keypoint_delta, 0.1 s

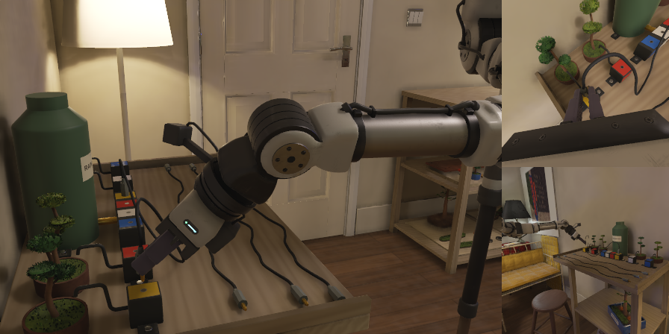R -122 276 487, -70 70 14, 20 1 98, 12. Base. Camera 361, 0 31 95, 100 0 0

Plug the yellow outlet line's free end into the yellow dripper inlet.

R500505501502500512498500488
